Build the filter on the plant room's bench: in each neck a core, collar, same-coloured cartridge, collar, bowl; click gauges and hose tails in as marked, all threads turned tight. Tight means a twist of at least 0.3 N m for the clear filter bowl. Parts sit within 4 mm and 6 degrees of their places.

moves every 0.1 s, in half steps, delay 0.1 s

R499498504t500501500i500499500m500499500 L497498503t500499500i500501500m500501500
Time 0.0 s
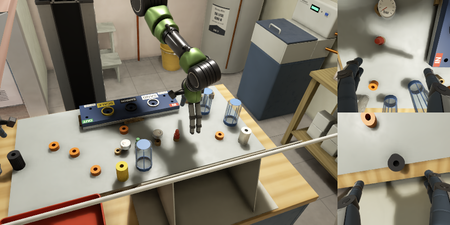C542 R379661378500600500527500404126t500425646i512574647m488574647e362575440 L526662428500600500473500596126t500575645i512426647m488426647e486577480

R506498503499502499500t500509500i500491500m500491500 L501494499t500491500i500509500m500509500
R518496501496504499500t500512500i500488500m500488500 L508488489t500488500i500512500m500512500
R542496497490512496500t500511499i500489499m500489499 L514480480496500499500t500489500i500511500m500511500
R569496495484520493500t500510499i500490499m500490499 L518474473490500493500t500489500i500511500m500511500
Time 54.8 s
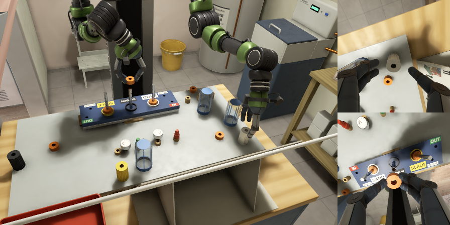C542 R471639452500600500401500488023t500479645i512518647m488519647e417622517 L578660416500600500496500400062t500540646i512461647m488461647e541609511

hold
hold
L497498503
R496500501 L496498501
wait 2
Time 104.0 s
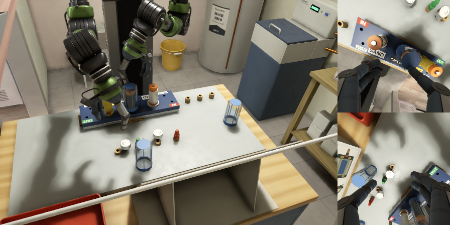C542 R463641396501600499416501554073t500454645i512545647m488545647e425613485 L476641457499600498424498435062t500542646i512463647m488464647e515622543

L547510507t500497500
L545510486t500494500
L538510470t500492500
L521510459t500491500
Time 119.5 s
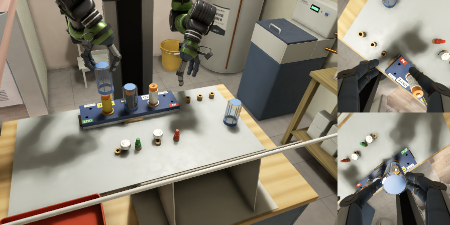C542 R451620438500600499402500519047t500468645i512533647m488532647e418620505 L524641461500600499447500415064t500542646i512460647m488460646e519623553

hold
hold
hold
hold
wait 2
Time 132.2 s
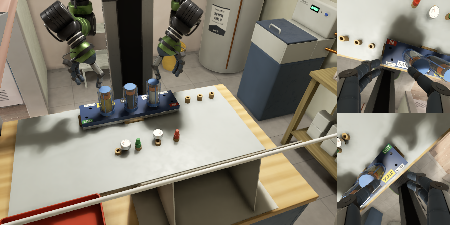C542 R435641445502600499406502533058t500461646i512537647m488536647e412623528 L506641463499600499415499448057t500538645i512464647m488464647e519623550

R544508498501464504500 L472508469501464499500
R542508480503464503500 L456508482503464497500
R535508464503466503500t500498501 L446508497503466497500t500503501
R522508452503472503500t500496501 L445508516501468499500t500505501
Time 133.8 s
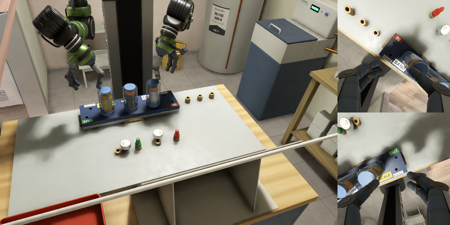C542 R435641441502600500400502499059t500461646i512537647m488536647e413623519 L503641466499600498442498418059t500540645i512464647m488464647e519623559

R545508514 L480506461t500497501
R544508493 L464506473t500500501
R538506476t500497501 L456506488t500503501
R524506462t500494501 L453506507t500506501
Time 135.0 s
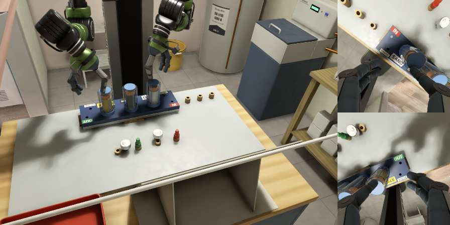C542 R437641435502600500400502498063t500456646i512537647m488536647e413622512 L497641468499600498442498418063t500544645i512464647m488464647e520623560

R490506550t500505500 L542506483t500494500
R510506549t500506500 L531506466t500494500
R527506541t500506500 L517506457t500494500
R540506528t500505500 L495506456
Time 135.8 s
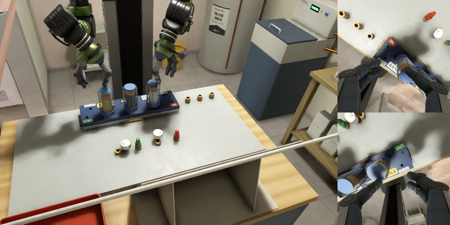C542 R442641444501600500400501498052t500467645i512537647m488536647e413623519 L500641459500600499442499418051t500532645i512464647m488464647e518623551

R504504459t500495501 L463504523t500506502
R493496468t500494501 L475498528t500507501
R490490479t500495501 L486490523
R493488490 L494490514t500504501
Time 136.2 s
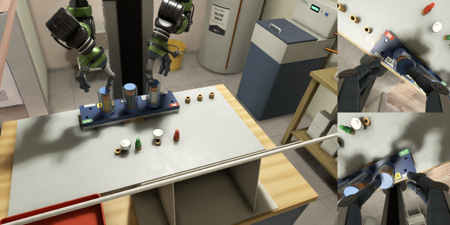C542 R444641438501600501400501498056t500464645i512537647m488536647e414622515 L495641461500600499443499418056t500537646i512464647m488464647e519623553

Rt500499500 Lt500501500
Rt500501500 Lt500499500
Lt500498499
hold
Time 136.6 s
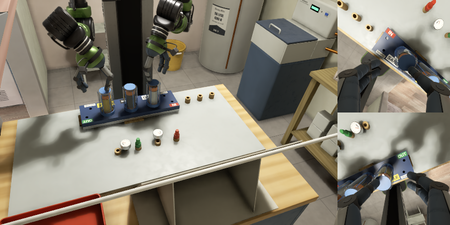C542 R443640437500600501400500499058t500461646i512537647m488536647e414622513 L495640463500600500442500418059t500539646i512464647m488464647e519623554

R500500503
hold
L499500501
R500500503 L499500501
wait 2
R499510499 L500510506
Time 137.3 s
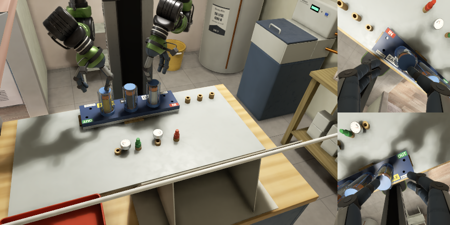C542 R443640437500600501400500499057t500462646i512537647m488536647e414622513 L494640463500600500442500418057t500538645i512464647m488464647e519623553

R494518494 L500518511
R483516489 L500518523
R473510485499500501500 L504510535501500501500
R462510490t500501500 L516510538503500500500
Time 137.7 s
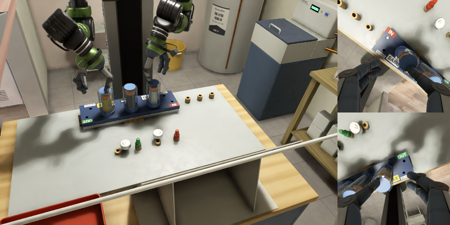C542 R442641436501600500400501498058t500461646i512537647m488536647e414622513 L495641464500600499442499418058t500539645i512464647m488464647e519623556

R458510503t500502500 L530508530t500497501
R461510523t500504500 L540508514
R471508538 L544508498t500495501
R489508548t500506500 L541508481t500495500
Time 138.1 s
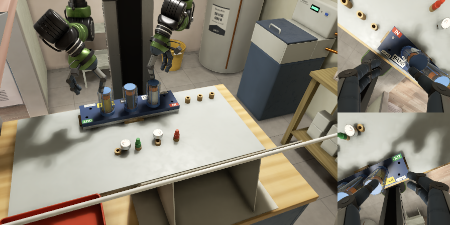C542 R436641435502600499400502498061t500458645i512537647m488536647e413622514 L498641469499600498442498418060t500540646i512464647m488464647e520623561

R506508548t500506500 L534510469t500496500
R523508542t500506500 L518510459
R534508531t500505500 L501508456
R541508515 L483508461
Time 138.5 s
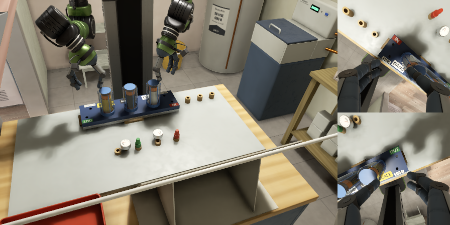C542 R436642443501600499400501499057t500463645i512537647m488536647e413623521 L503641464499600499442498419055t500536645i512464647m488464647e519623557

R544508498 L469508469t500502501
R538508481t500499501 L459508488t500504501
R530508467t500495502 L455508503t500507501
R512508456t500493502 L456508521t500507501
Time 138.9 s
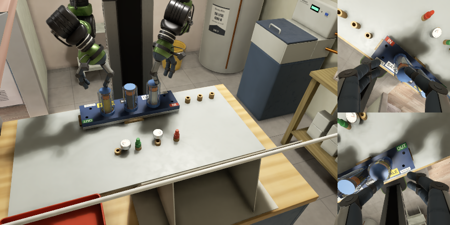C542 R443642444501600500400501498050t500469644i512537647m488536647e413623520 L500642458500600499443499418051t500532645i512464647m488464647e518623551

R495508453t500493502 L465508533t500507501
R477510458t500493502 L479508544t500507501
R464510468t500494501 L496508547
R456510485t500495501 L514508545t500504501
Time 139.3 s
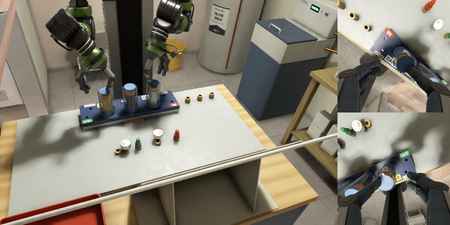C542 R444642436501600500400501498056t500464646i512537647m488536647e414622513 L494642463500600499443499418057t500538645i512464647m488464647e519623554

R453510499 L529508537t500501501
R456510516t500504500 L538508521t500498501
R463510531t500509500 L545508505t500494501
R478508545t500512500 L544508487t500492500
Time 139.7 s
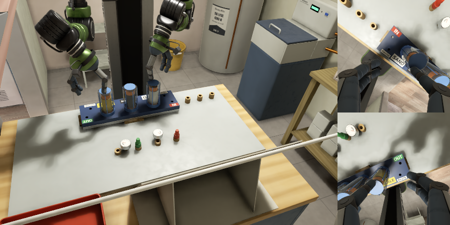C542 R436642435502600499400502498067t500452646i512537647m488536647e413622515 L498642469499600498442498418064t500545646i512464647m488464647e520623561

R496508550t500513500 L538508473t500492500
R514508542t500513500 L524508462t500492500
R527508532t500511499 L508508458t500494500
R526502520 L490508459t500495500
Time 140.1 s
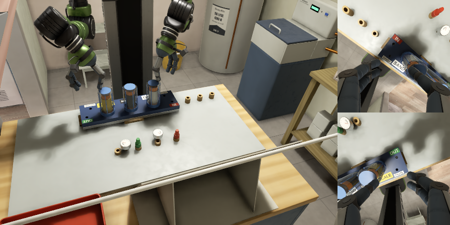C542 R435642441502600499400502499058t500462646i512537647m488536647e413623520 L503642465499600499442498419058t500539646i512464647m488464647e519623558

R520494508 L476508465t500498500
R538490493501496501500t500499501 L463508480t500501500
R561490478501494501500t500496501 L456508496t500505501
R566496476500492500500t500494501 L455508517t500507501
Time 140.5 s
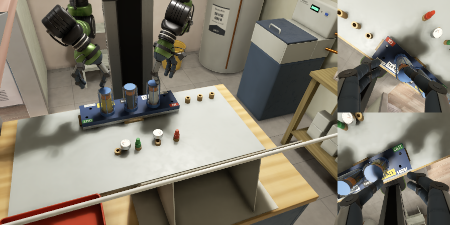C542 R440641443500600500400500498051t500469645i512537647m488536647e413623520 L500642459500600499442499418050t500531645i512464647m488464647e518623551

R554502483500490500500 L461508531t500507501
R530510493499490499500 L473508544t500508501
R513518499500490500500t500498500 L489508551t500507501
R501526501500492500500 L507508549
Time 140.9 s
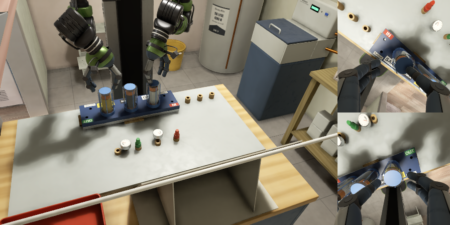C542 R450641440500600500400500493056t500463646i512537647m488536647e415622515 L494642461500600499443499418056t500537645i512464647m488464647e519623554

R499528501500492500500 L523508542
R499520501 L537508528t500497500
R501510501 L545508514t500493500
L547508495t500491500
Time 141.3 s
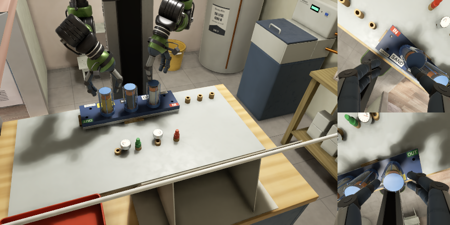C542 R450646440500600500401500488057t500462646i512537647m488536647e415622515 L496642468499600498442498418065t500546646i512464647m488464647e520623561

L542508480t500491500
L527508467t500491500
L511506463t500492500
L501498473
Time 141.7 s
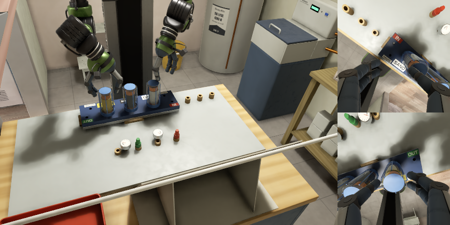C542 R450646440500600500401500488057t500462646i512537647m488536647e415622515 L503642466499600499442498419058t500538645i512464647m488464647e519623559

L494492483
L472490478501500499500t500502501
L446490466501502499500t500504501
L440494464500504500500t500504500
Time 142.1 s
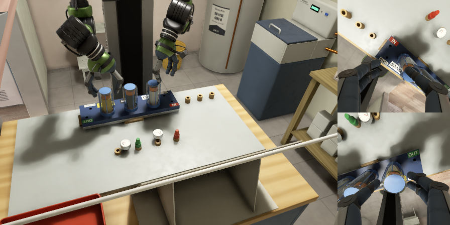C542 R450646439500600500401500488057t500462646i512537647m488536647e415622515 L502641461500600500442500418053t500533645i512464647m488464647e519623553

L449500469500504500500
L470510482500504500500
L486520494500504500500t500501500
L499526501499504501500
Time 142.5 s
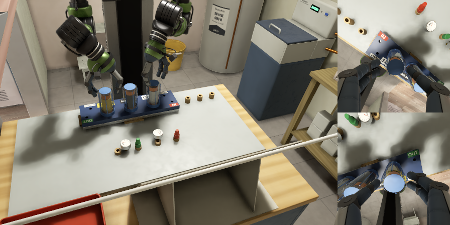C542 R450646439500600500401500488057t500462646i512537647m488536647e415622516 L493641455500600500440500420056t500537646i512464647m488464647e517622546

L501528504499504501500
L503520503
hold
hold
